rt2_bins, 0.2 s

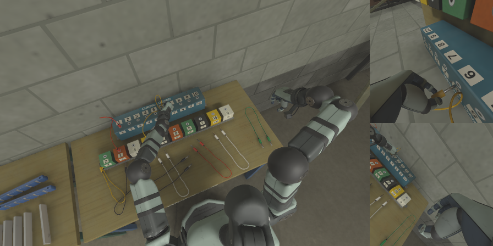R 390 -383 1233, 0 0 -100, 100 0 0, 15, tips 13 20 104, 12 59 106, 5 36 62, -8 34 55. L 755 18 971, 82 27 -50, -33 94 -5, 3, tips 12 -28 104, 14 -50 105, 6 -37 53, -8 -36 47. Base. Camera 122 75 1915, 45 -12 -89, -38 -92 -6

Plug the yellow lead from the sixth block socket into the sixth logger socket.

0 128 128 128 128 128 128 207 128 128 128 128 128 128 128 128 128 128 128 128 128 128 128 128 128 128 255 128 128 128 128 128 128 128 128 128 128 128 128 128 128 128
